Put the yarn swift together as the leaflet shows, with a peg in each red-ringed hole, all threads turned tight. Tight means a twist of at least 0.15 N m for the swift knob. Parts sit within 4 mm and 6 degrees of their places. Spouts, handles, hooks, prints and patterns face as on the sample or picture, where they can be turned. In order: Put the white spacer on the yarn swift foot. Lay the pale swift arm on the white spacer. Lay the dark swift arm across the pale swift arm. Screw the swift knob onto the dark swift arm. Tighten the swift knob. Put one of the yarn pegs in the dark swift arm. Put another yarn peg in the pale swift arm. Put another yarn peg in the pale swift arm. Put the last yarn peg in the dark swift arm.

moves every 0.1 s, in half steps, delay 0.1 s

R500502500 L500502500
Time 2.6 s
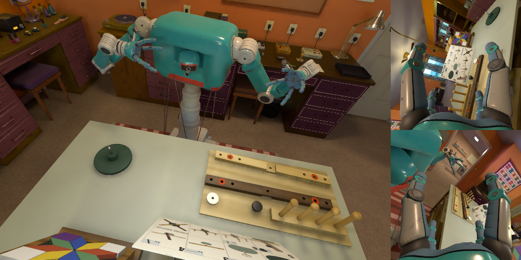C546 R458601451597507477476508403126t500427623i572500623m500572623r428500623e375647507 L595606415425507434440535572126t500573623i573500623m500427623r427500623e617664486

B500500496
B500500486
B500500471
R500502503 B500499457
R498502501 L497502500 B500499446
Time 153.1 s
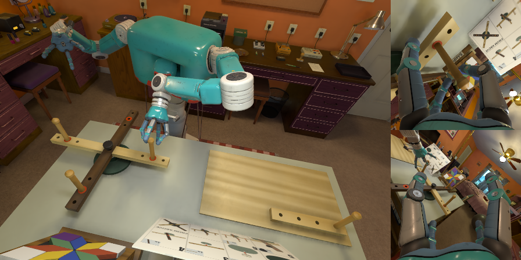C546 R366602445543507410410508457126t500427623i572500623m500572623r428500623e356646546 L469636364488563423599501485029t500521622i585500617m500479623r409500613e533582367

L518432529i510500493
L514414499499498498500r497500498
L525416471500496500500i505500496
L541430448500494500500
L557450436500490500500
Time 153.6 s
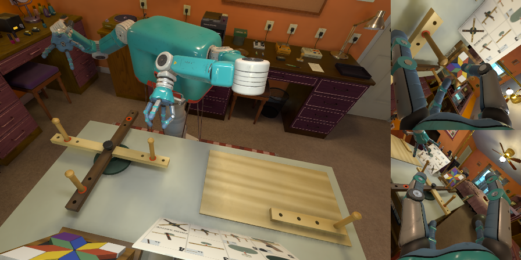C546 R366602445543507410410508457126t500427623i572500623m500572623r428500623e356646546 L476616361490563423599500488031t500522623i596500609m500477623r405500609e545571371

L568464430500488500500e590486529
L576478432500488500500e594492534
L581484438498490501500
L586490442500490500500
L589494445500488500500
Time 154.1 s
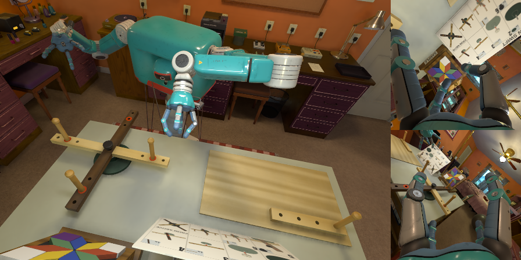C546 R366602445543507410410508457126t500427623i572500623m500572623r428500623e356647546 L495610345497563423600501497031t500522623i596500609m500477623r404500609e565570377

L589496449499488498500
L591498451499490498500
L595500453500490500500
L596502457498490501500
L595502460498490501500
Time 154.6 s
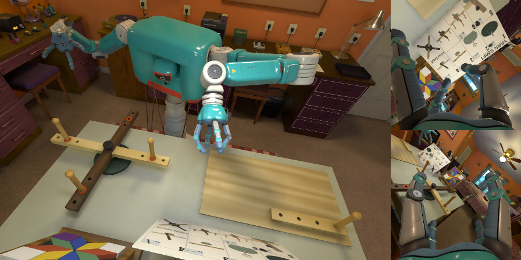C546 R366602445543507410410508457126t500427623i572500623m500572623r428500623e356646546 L520608331505563423600500507031t500522623i596500608m500477623r404500609e585573390

L596502461500490500500
L599502465500490500500
L600502469500490500500
L599504472500490500500
L601504473500490500500
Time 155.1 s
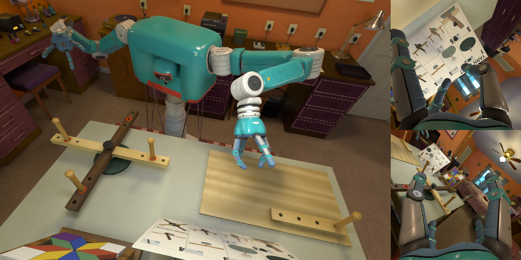C546 R366602445543507410410508457126t500427623i572500623m500572623r428500623e356646546 L547609320512563424599501516031t500522623i596500608m500477623r404500609e597575403

L602502475500490500500
L604502478499490498500e520508535
L602506482499490498500
L600510486500490500500
L603520489500490500500
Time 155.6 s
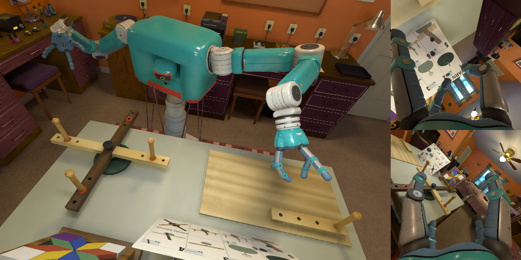C546 R366602445543507410410508457126t500427623i572500623m500572623r428500623e356646546 L577610313520563425596500526031t500522623i596500608m500477623r404500609e604576415

L602526492500490500500
L598536496500490500500
L591544501500490500500
L589552507500492500500
L587560512500492500500
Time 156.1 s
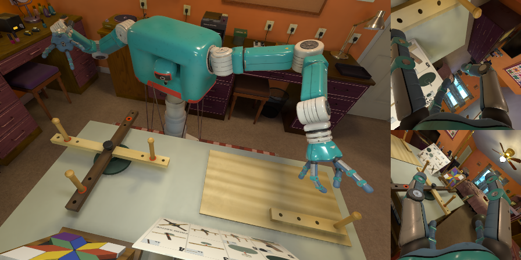C546 R366602445543507410410508457126t500427623i572500623m500572623r428500623e356646546 L604620313526564428594500535031t500522623i596500608m500477623r404500609e606576421

L581568514500492500500
L577572514500492500500e503508500
L573574512500492500500e501510494
L570572506500494500500
L560568492500496500500
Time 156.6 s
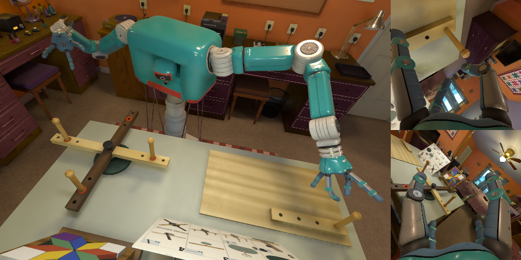C546 R366602445543507410410508457126t500427623i572500623m500572623r428500623e356646546 L623637315531564429591501541031t500522623i596500608m500477623r404500609e606577421

L543558477
L527542472
L514526479
L506514491
hold
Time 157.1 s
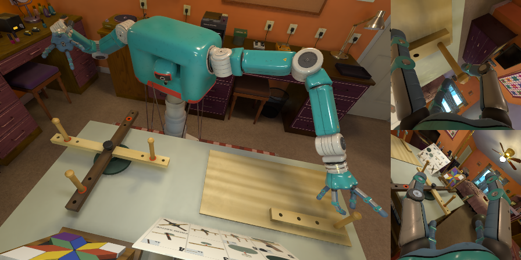C546 R366602445543507410410508457126t500427623i572500623m500572623r428500623e356646546 L632648310532564430591501542031t500522623i596500608m500477623r404500609e602580409

hold
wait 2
L502506493
L505512484499498498500
L505516481
L506514485500500500500
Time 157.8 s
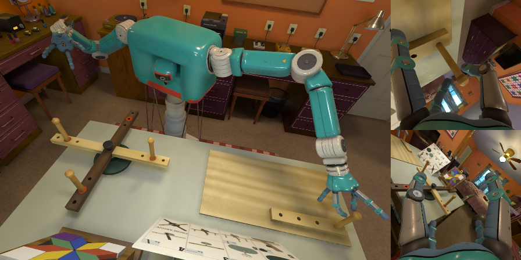C546 R366602445543507410410508457126t500427623i572500623m500572623r428500623e356646546 L633649308533563430591500542031t500522623i596500608m500477623r404500609e601581406

L507514490
L506514491
L504510495
hold
hold
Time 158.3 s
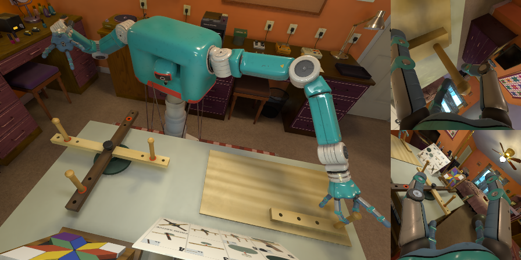C546 R366602445543507410410508457126t500427623i572500623m500572623r428500623e356646546 L634652304533563430591500542031t500522623i596500608m500477623r404500609e598583401

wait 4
L498504501
hold
hold
hold
L498504501
Lt500497500m500504500
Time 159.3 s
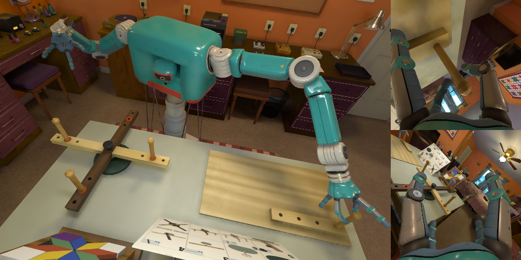C546 R366602445543507410410508457126t500427623i572500623m500572623r428500623e356646546 L634652305533563430591500542031t500522623i596500608m500477623r404500609e598583401

L500504500t500496500m500505500
L500504500
Lt500496500m500505500
Lt500496500m500505500
Lt500496500m500505500
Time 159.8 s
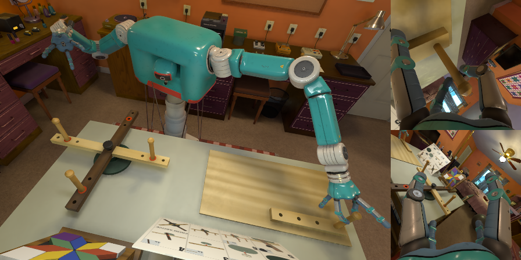C546 R366602445543507410410508457126t500427623i572500623m500572623r428500623e356646546 L634652304533563430591500542022t500518623i596500608m500482623r404500609e598583401

Lt500496500m500505500
Lt500496501m500505500
Lt500500499m500502499
Lt500491495i498500502m500515491r502500502
Lt500482488i495500504m500527481r505500504
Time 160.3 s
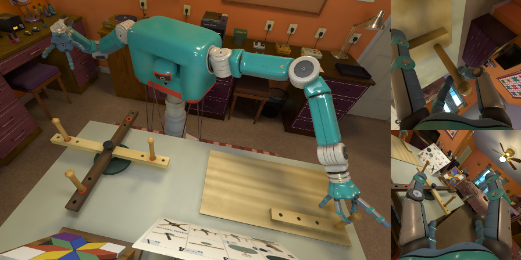C546 R366602445543507410410508457126t500427623i572500623m500572623r428500623e356646546 L634652304533563430591500542014t500514624i596500608m500486624r404500609e598583401

Lt500477484m500532474
Li495500504r505500504
Li495500504m500531476r505500504
Lt500478485i495500504r505500504
Li494500504r506500504
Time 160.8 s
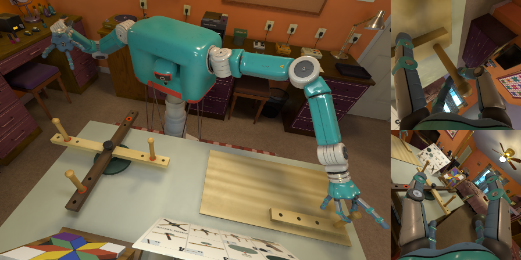C546 R366602445543507410410508457126t500427623i572500623m500572623r428500623e356646546 L634652304533563430591500542010t500512622i589500614m500489622r411500614e598583401

Li494500504r506500504
L498500501i494500503r505500503
L498488501i495500503r505500503
L498472501i495500503
L488456504500504500500i495500502r503500502
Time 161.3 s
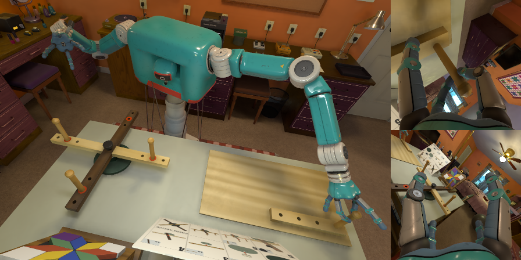C546 R366602445543507410410508457126t500427623i572500623m500572623r428500623e356646546 L634651304533563430591500542010t500512622i582500619m500489622r418500619e598582402

L472448506500508500500
L439460509500516500500
L410478514500526500500i498500501
L395488515500530500500r499500499
L394494516500530500500
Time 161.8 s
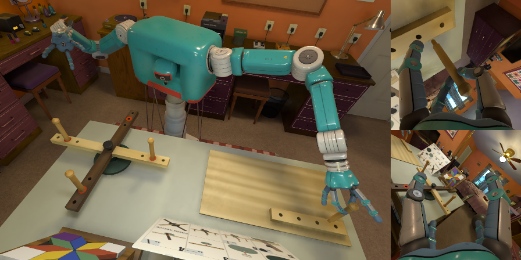C546 R366602445543507410410508457126t500427623i572500623m500572623r428500623e356646546 L622640306524564427595500531010t500512622i576500621m500489622r420500621e603579411

L396498519500530500500
L396498522498530501500r502500501
L397496523500530503500
L397496526501530502500
L396498529500530500500e507502515
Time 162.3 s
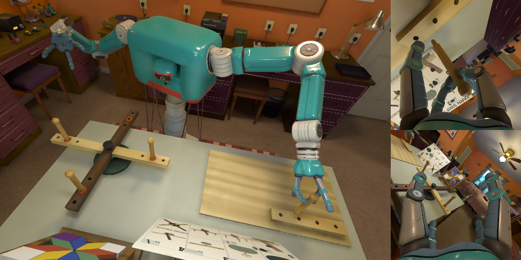C546 R366602445543507410410508457126t500427623i572500623m500572623r428500623e356646546 L592638312502563422600500503010t500512622i575500622m500489622r421500621e605577418

L398496531500530500500
L400496531500530500500
L400498534500530500500
L398496535498530501500
L401494538501530502500
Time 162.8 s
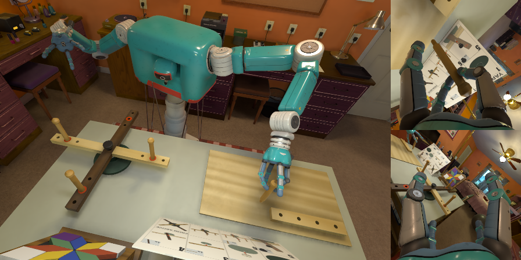C546 R366602445543507410410508457126t500427623i572500623m500572623r428500623e356646546 L564636320481563425597500475010t500512622i575500622m500489622r422500621e605577420

L399494539501530502500e498506491
L402496540500530500500
L400496541498530501500
L402496543500530500500
L404494546500530500500
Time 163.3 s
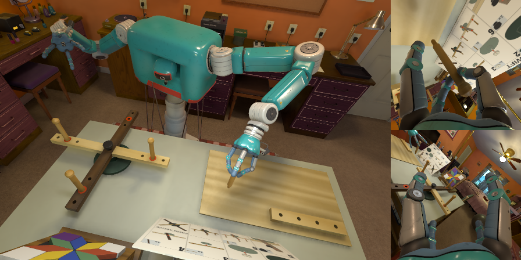C546 R366602445543507410410508457126t500427623i572500623m500572623r428500623e356646546 L537634331460563433586500449010t500512622i575500622m500489622r422500621e604577416

L405494547501530502500
L405496550501530502500
L406496552500530500500
L409494552500532500500
L409494555498532501500
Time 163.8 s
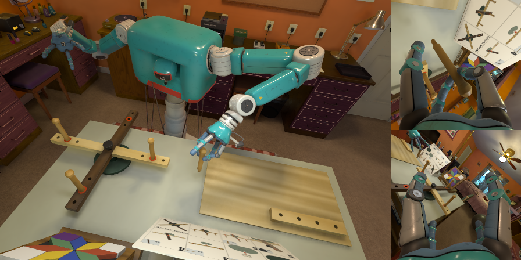C546 R366602445543507410410508457126t500427623i572500623m500572623r428500623e356646546 L510632345443563447568500427010t500512622i575500622m500489622r422500621e600577407

L409494559498532501500
L412496560500530500500
L412494560501530502500
L413494561501532502500e450490448
L416494564500532500500
